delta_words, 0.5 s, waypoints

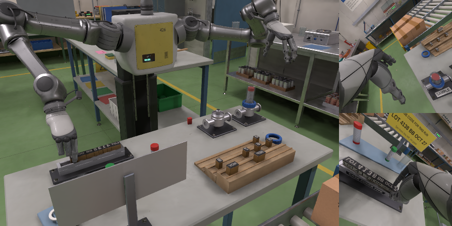R -313 489 697, 1 100 -1, 50 -1 -87, 11, tips 15 31 134, 17 70 135, 7 47 71, -11 45 63. L 450 275 1104, 0 100 0, -56 0 83, 104, tips 9 10 133, 25 -112 135, 7 -113 135, -11 -113 131. Base. Camera 548, 0 44 90, 100 1 0

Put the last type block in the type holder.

R right 37 up 63 away 3 open 1t500500500i499500501m500500505r500499507 L right 0 tipaway 0 B500500500
